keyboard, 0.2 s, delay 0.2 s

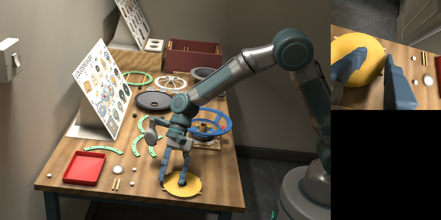R 53 740 874, -23 78 -59, -97 -14 19, 47. Base. Camera 762, 4 49 87, 100 -8 0

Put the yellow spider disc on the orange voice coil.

> r17 x1
